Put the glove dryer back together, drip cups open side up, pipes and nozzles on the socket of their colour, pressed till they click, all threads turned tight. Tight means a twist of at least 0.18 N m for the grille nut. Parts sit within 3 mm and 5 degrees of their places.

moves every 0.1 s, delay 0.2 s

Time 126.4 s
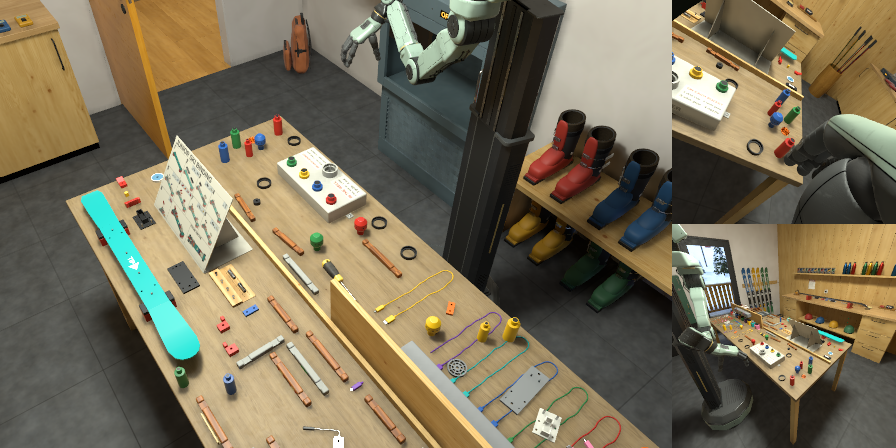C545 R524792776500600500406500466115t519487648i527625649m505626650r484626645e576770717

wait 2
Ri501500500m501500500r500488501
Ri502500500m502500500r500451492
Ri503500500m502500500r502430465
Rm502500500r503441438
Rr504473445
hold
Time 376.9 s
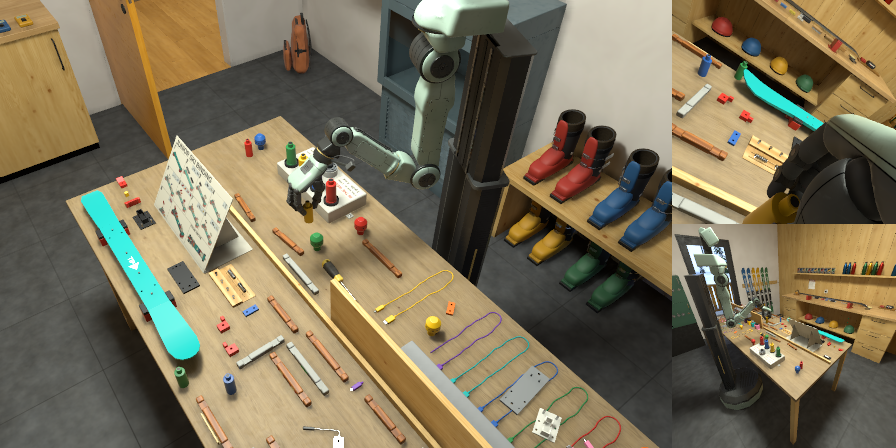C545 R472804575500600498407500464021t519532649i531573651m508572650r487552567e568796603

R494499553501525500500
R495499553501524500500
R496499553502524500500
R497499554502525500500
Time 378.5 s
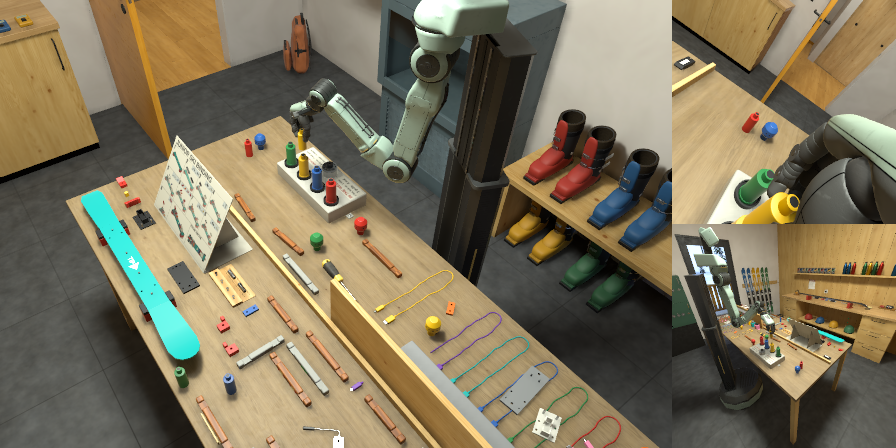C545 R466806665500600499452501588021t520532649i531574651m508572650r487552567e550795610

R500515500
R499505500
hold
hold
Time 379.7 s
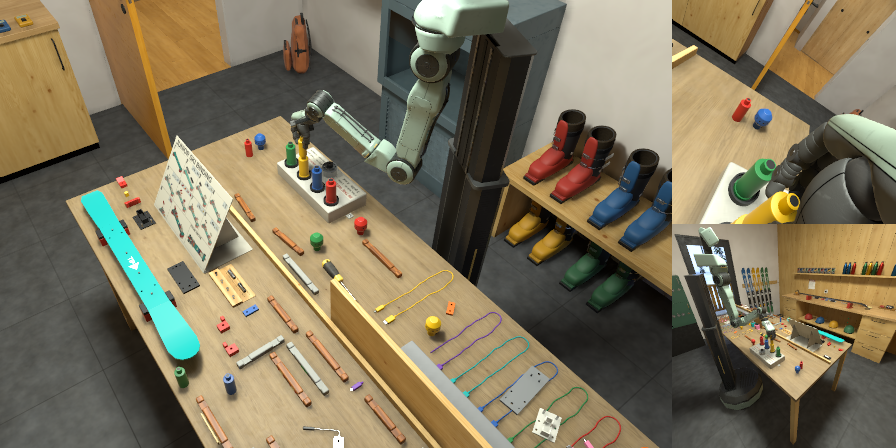C545 R466817668500600500456500590018t518534649i534572650m508571650r487551568e553796608

Rt509542481i490475489m500481491
hold
R500501500
R500507499t508541482i495470487r500501500
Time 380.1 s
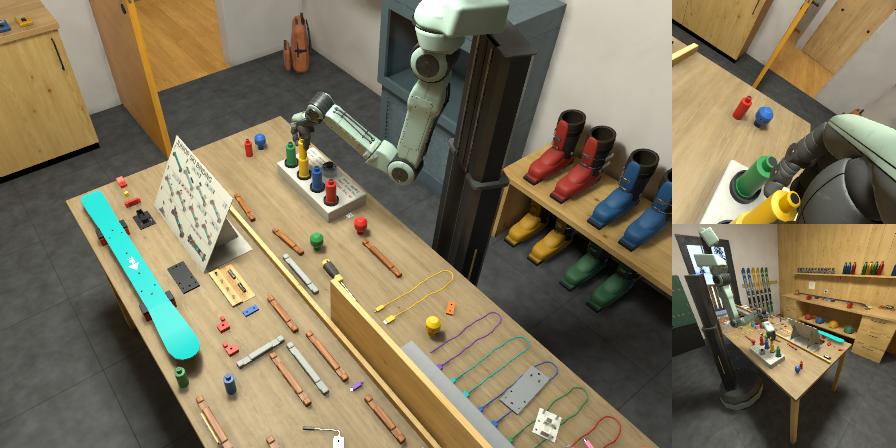C545 R466817669500600500456500590018t518536648i531575651m507571650r487551567e554796608

R499513499
R499516499t505539484i495470488m499484492
R499519499t506541483
R499519499t507543481i492476490m498481489
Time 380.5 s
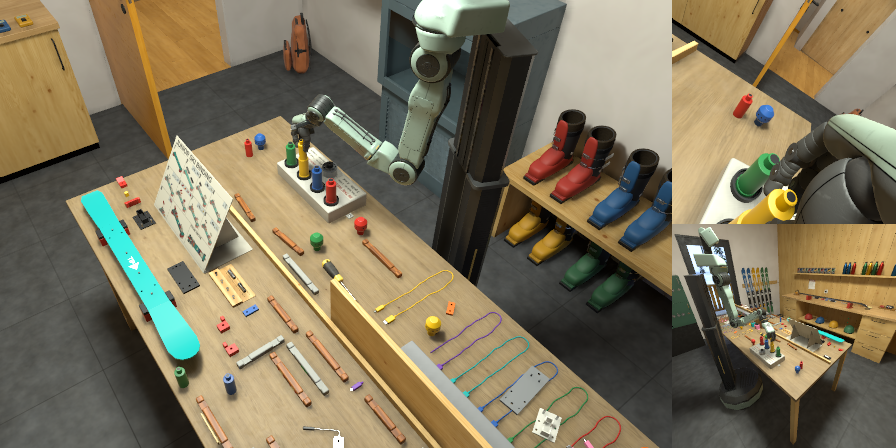C545 R466820669499600501456499590017t518535648i535573651m508570650r487552567e555796608

Rt508543481m500481490
R499513500
R499507500
R498502499
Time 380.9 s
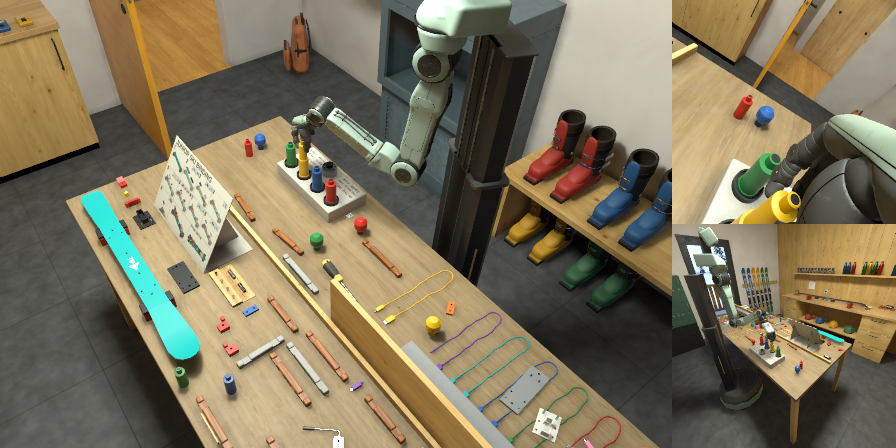C545 R467820669499600501456499590017t517535648i535572650m508569649r487552567e555796607

R497498499
R498497499
hold
hold
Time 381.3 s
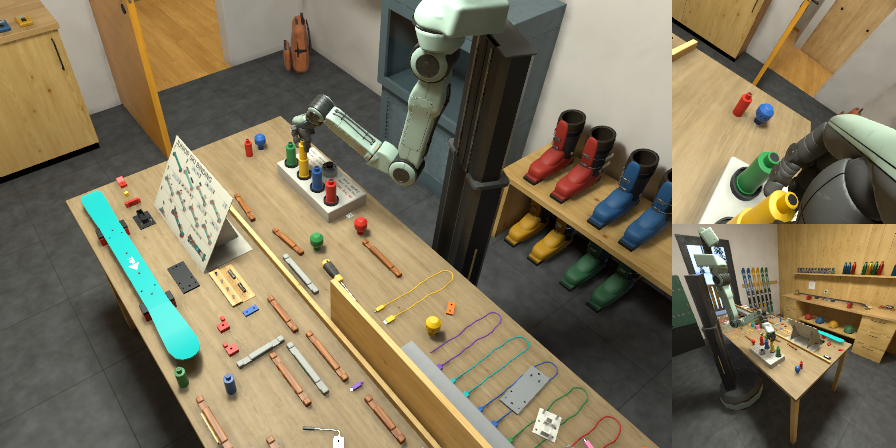C545 R467820669500600500456500590017t517535648i535572650m509570650r487552567e555796608

R498498499t505534488i494482494m498485492
R497499499t502512497i497494498m499495497
Rt501500500i500501500m501500500
Rt501499500m501501500
Ri500501500m501501500
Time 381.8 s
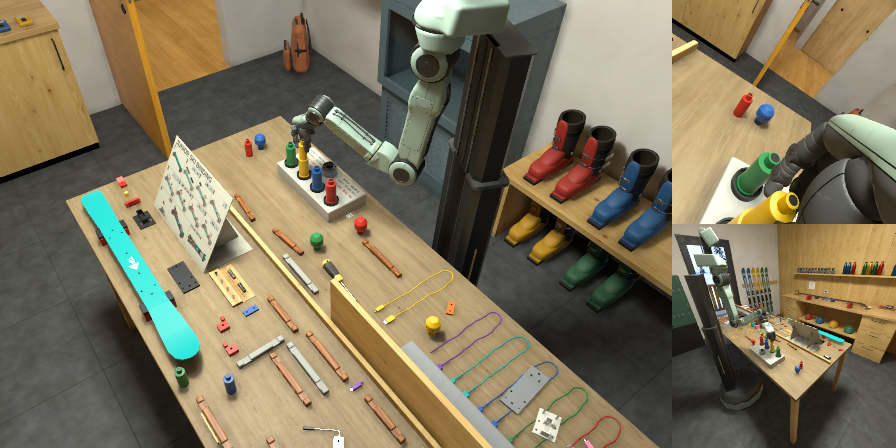C545 R466820669500600500456500590020t517533649i535574651m508571650r487552567e555796608

Rt501500500m500501500
Rt501498500i500503500m500503500
Rt502496499i499508499m500509499r500498503
Rt503493499i498509499m500513499r500497507
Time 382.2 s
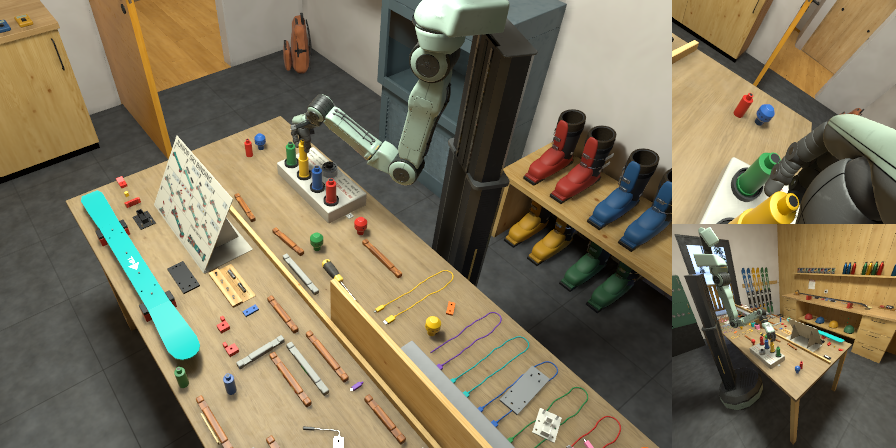C545 R466820668500600500456500590024t517531649i535575651m508573650r487552567e554796608

Rt502492500i497510499m500514499r500497508
Rt501496501m500507500r500499507
Rt500500501i498503500m500502501r500500505
R501498500r500500504
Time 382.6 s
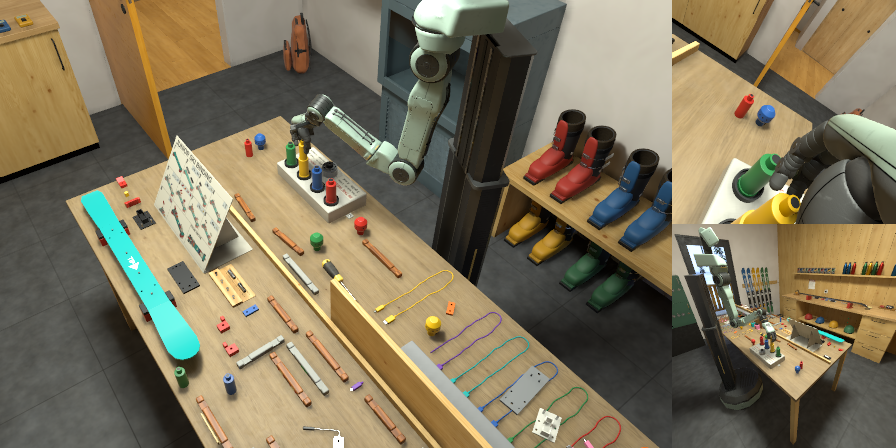C545 R466820668500600500456500590045t519523649i532587650m509588649r487549577e554796608

R501488500
R500476500t500501500
R500464497
R501458491500498500500t500499500i500502500m500502500
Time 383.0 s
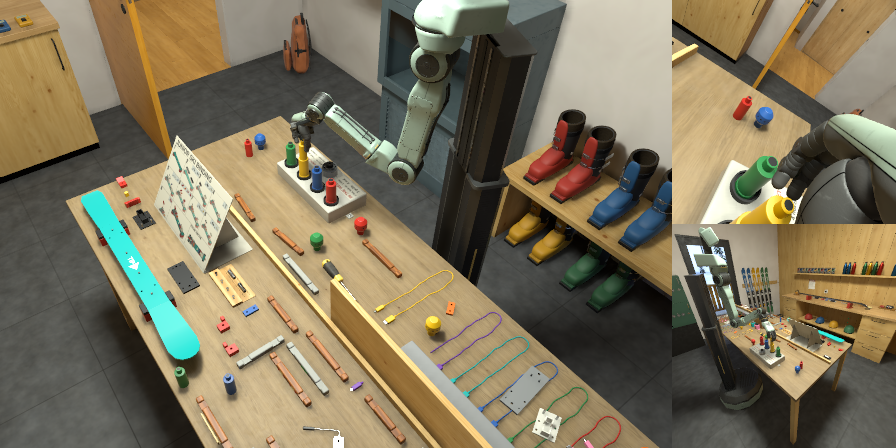C545 R466814668500600500456500590043t519525649i531587650m509587650r487549580e552795609

R502469474500495500500t500495500i500505500m500505500
R504487456500492499500t500491500i500508500m500508500
R505501447500490499500t500491500i500509500m500508500
R506508445499490499500
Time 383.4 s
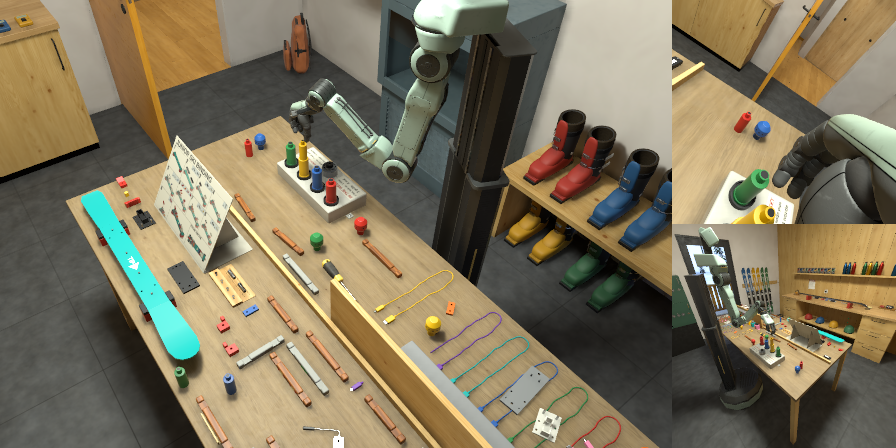C545 R467801657500600501450499586052t519521649i531592650m509592650r487549580e551795608

R506511446499490500500
R505512447499490500500
R505512447499490499500
R505511446499489500500
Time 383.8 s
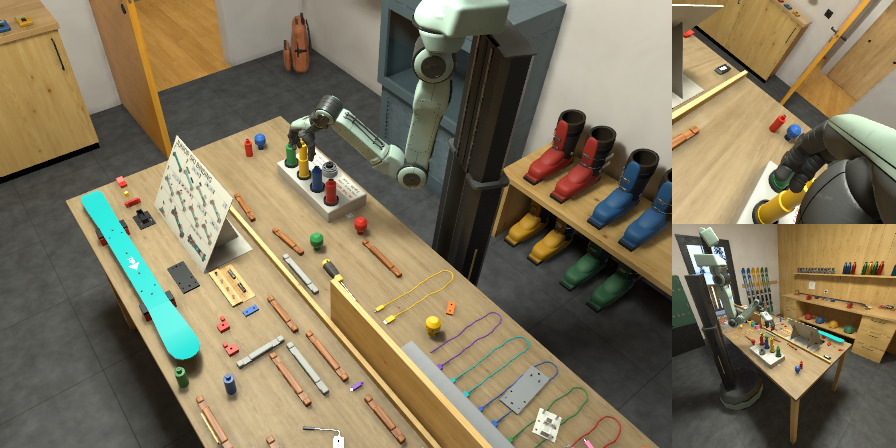C545 R469805633500600501437499578063t519515649i531598650m509597650r487549580e562796603

R505511445499489500500
R506511446498490500500
R508512447498490499500
R509512447499489499500
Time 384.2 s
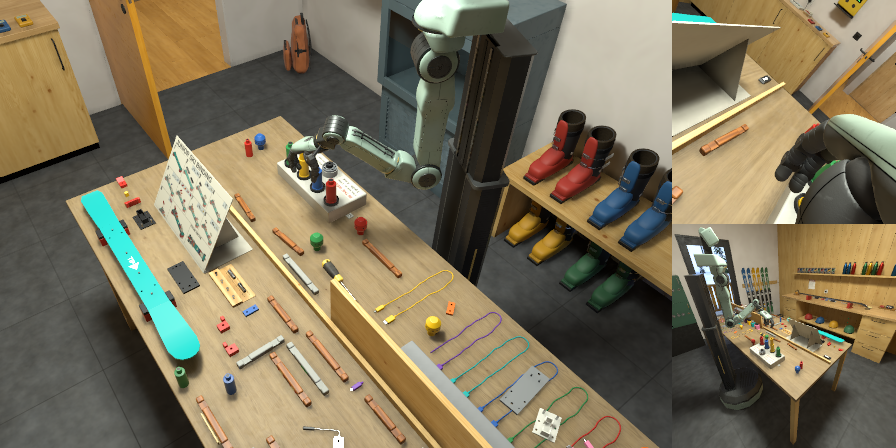C545 R471809610499600501426499567063t519515649i531598650m509597650r487549580e570796604

R512512447499489500500
R515512447499489500500
R517512449499488499500
R520512450498488499500
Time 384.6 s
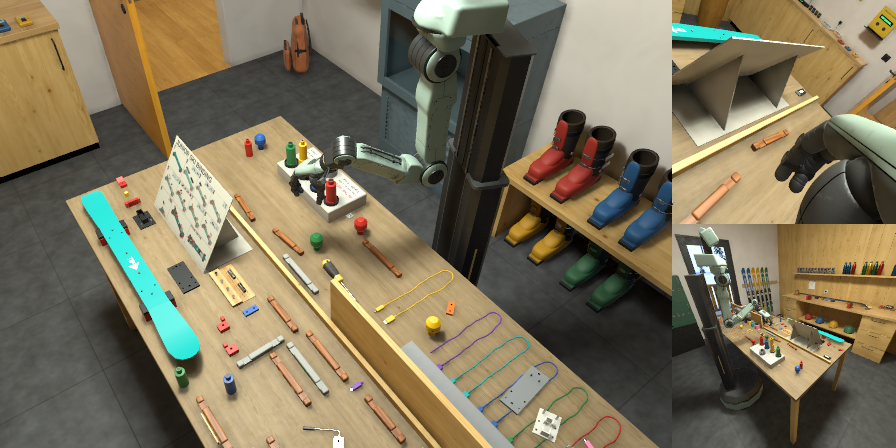C545 R476814586499600501416499554063t519515649i531598650m509597650r487549580e573796607

R523512452498489499500
R525512453499489499500
R528512454499488500500
R531512455499488500500
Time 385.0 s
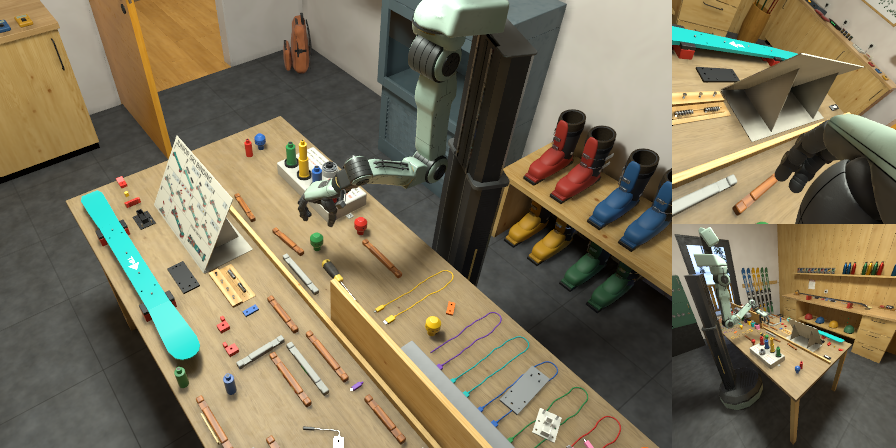C545 R487820562499600501407499537063t519515649i531598650m509597650r487549580e573796611

R534513458499489499500
R536513459499489499500
R538512462499488499500
R539511464499488498500
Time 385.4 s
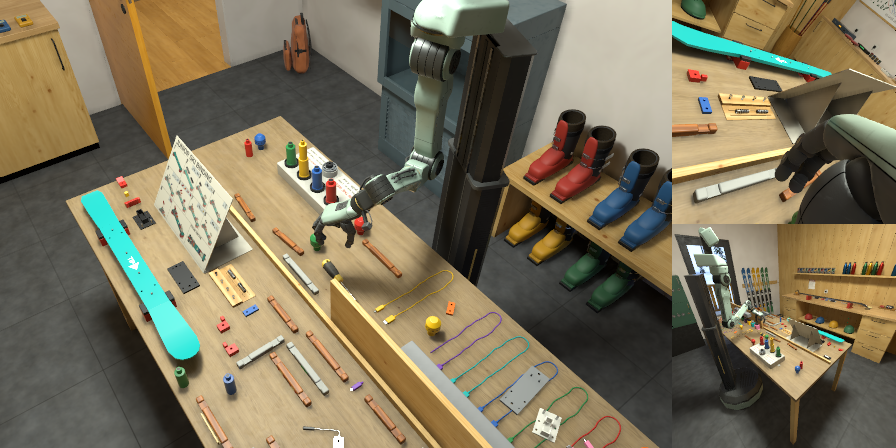C545 R500824545499600501403498523063t519515649i531598650m509597650r487549580e570796613

R541512466499489498500
R544512467499490499500
R545511469499490499500
R545510471500489499500
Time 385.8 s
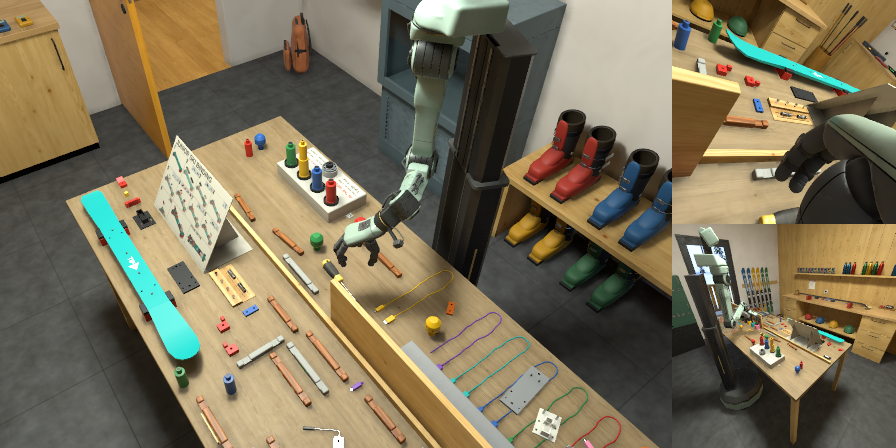C545 R520830528499600500400499505063t519515649i531598650m509597650r487549580e566796613

R546511472500489499500
R546511472500489498500
R546511472500490498500
R546511472499490499500
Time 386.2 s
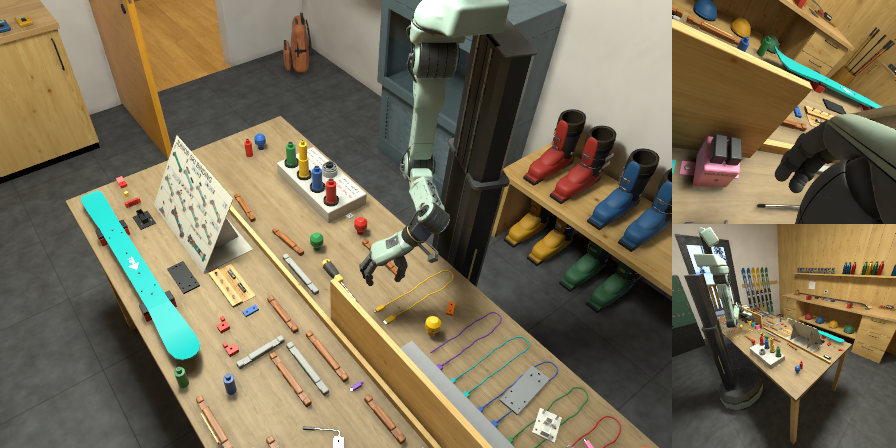C545 R538834517499600501400499490063t519515649i531598650m509597650r487549580e564796608

R547511471499489499500
R546511471500489499500
R545511473500490499500
R542512475500491499500
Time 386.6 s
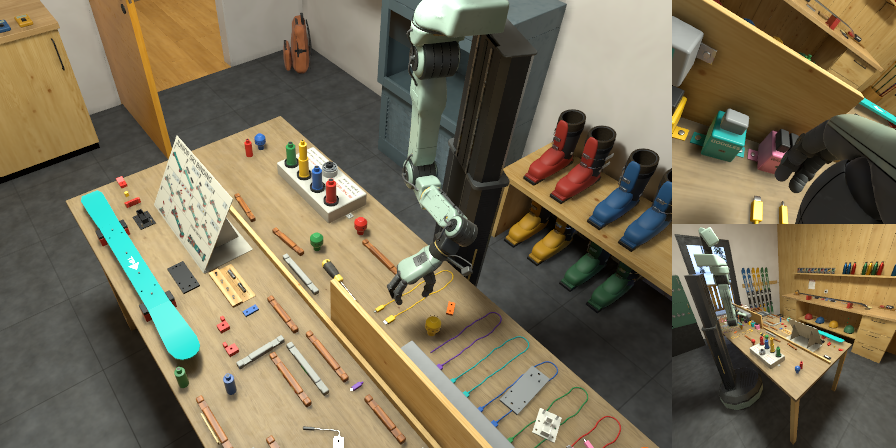C545 R558838504499600500403499475063t519515649i531598650m509597650r487549580e566796598

R527517483500494498500
R511521493500497498500
R503515499
R501505501
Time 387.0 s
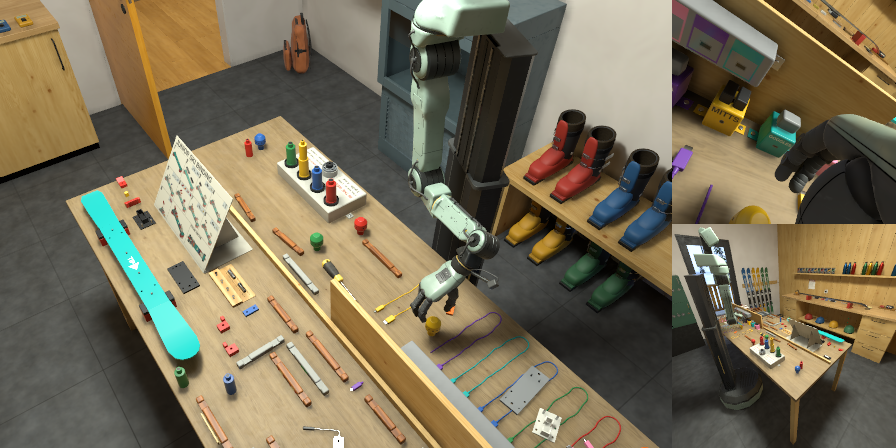C545 R570845496500600501406500466063t519515649i531598650m509597650r487549580e568796591

hold
hold
hold
hold
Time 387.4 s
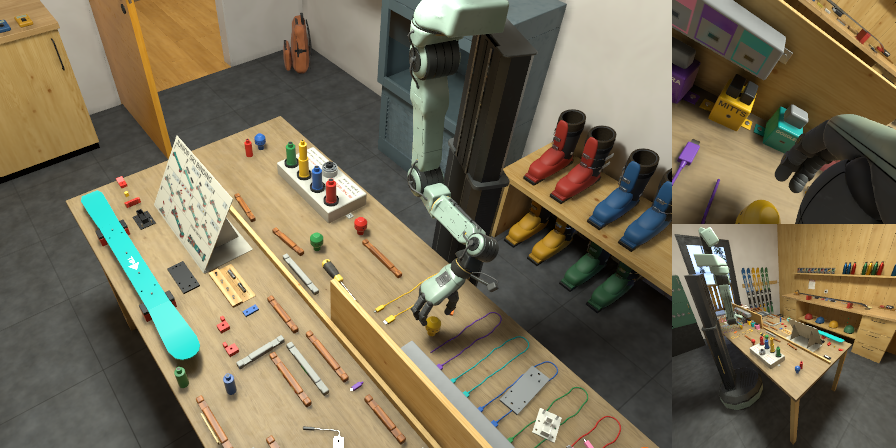C545 R570847496500600500406500466063t519515649i531598650m509597650r487549580e568796591

R499511500t500504500i500498500m500498500
R499522500t500507500i500495500m500494500
R499526500
R499524500t500505500i500495500m500494500
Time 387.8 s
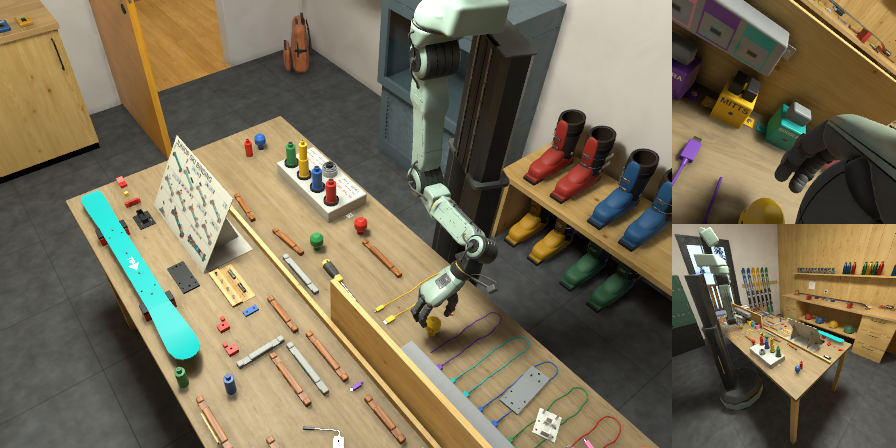C545 R570852496500600500406500466058t519518649i531596650m509595650r487549580e568796592

R499515501t500504500i500495500m500494500
R500504501i500495500m500494500
Rt500504500i500495500m500494500
Rt500504500i500495500m500494500
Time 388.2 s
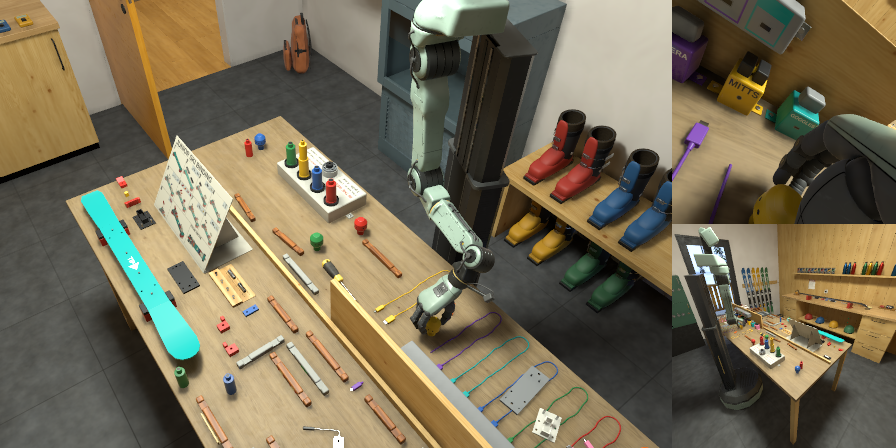C545 R570859497500600500406500466045t519524649i531589650m509587650r487549580e568796592

Rt500500499i500496500m500499499
Ri500496500
Ri500495500
Rt500503500i499500500m500498500
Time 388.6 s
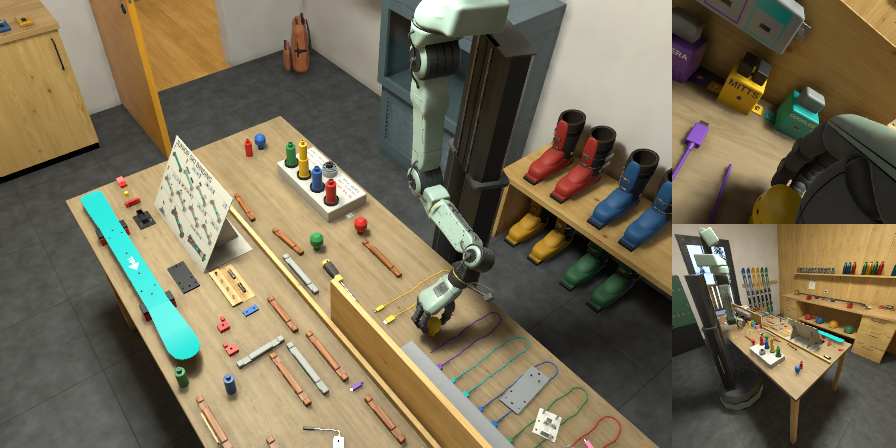C545 R570858497500600500406500466042t520523648i531584650m509585650r487549580e568796592

Rt501509499i499499499m499496499r500500498
Rt501514498i499497499m499494499r500500496
Rt501513498i500494499
Rm500493498r500500496
